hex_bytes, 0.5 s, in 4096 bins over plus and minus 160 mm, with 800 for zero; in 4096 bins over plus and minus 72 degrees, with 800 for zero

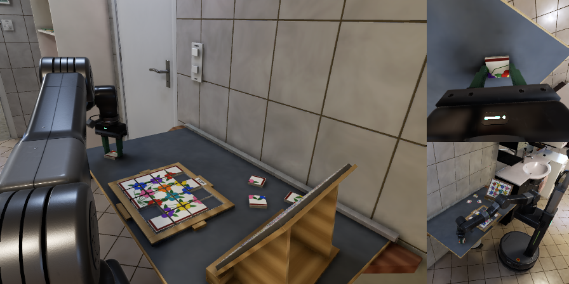R -375 469 949, 0 100 0, -94 0 34, 51. Base. Camera 500, 2 40 92, 100 -4 0

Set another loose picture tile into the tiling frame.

8B670C60D7FD7FB83495A800800800
